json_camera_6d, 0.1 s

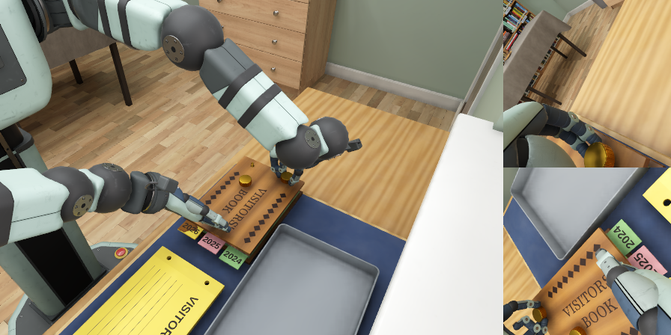R -55 33 623, 69 -47 55, 22 86 45, 26, tips 47 87 62, 22 121 81, 4 129 86, -15 121 82. L 77 21 752, -2 73 68, 56 57 -60, 21, tips 12 -24 104, 20 -58 105, 5 -57 105, -8 -36 47. Base. Camera 595, 1 -73 -68
{"right": {"position": [-0.055, 0.033, 0.623], "rotation": [0.685, 0.193, -0.703, 0.223, 0.863, 0.454], "gripper": 0.026, "thumb": [0.047, 0.087, 0.062], "index": [0.022, 0.121, 0.081], "middle": [0.004, 0.129, 0.086], "ring": [-0.015, 0.121, 0.082]}, "left": {"position": [0.077, 0.021, 0.752], "rotation": [0.828, -0.373, 0.419, 0.561, 0.571, -0.600], "gripper": 0.021, "thumb": [0.012, -0.024, 0.104], "index": [0.020, -0.058, 0.105], "middle": [0.005, -0.057, 0.105], "ring": [-0.008, -0.036, 0.047]}, "base": [0.000, 0.000, 0.000]}

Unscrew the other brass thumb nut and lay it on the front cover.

{"right": {"position": [-0.056, 0.036, 0.625], "rotation": [0.689, 0.200, -0.697, 0.213, 0.863, 0.458], "gripper": 0.027, "thumb": [0.047, 0.087, 0.062], "index": [0.022, 0.122, 0.080], "middle": [0.001, 0.135, 0.077], "ring": [-0.015, 0.121, 0.082]}, "left": {"position": [0.078, 0.021, 0.752], "rotation": [0.832, -0.369, 0.414, 0.555, 0.574, -0.602], "gripper": 0.007, "thumb": [0.012, -0.025, 0.104], "index": [0.021, -0.057, 0.105], "middle": [0.004, -0.056, 0.105], "ring": [-0.008, -0.035, 0.048]}, "base": [0.000, 0.000, 0.000]}
